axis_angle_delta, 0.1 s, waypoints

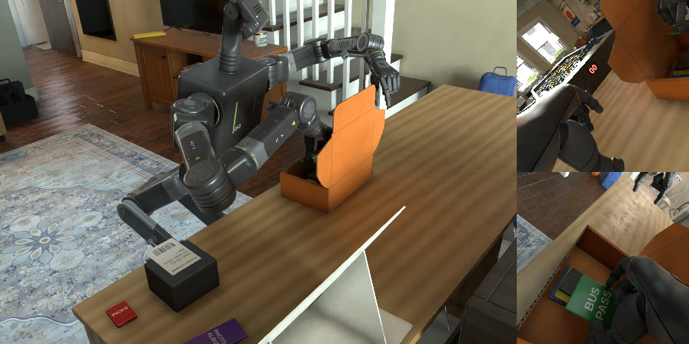R 406 -84 113, 0 0 -100, 23 97 0, 33, tips 16 14 110, 16 79 111, 6 45 63, -10 43 56, -22 42 51. L 488 263 172, 21 -26 -94, -59 74 -34, 49, tips 15 -3 125, 15 -90 125, 6 -44 74, -10 -40 66, -22 -39 59. Base. Camera 860 -1185 728, -45 76 -48, 88 48 -6

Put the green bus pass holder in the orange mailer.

right position: 1.0 4.8 -5.0; rotation: 0.16 -0.19 0.97 1.6; gripper: 1.7; thumb: 0.0 0.9 -0.1; index: 0.1 -0.9 -0.2; middle: 0.0 0.0 0.1; ring: 0.0 0.0 0.1; little: 0.0 0.0 0.0
left position: 0.0 0.0 0.0; rotation: -0.14 -0.38 -0.91 0.2; gripper: 4.9; thumb: 0.0 0.0 0.0; index: 0.0 0.0 0.0; middle: 0.0 0.0 0.1; ring: 0.0 0.0 0.0; little: 0.0 0.0 0.1
base: 0.0 0.0 0.0
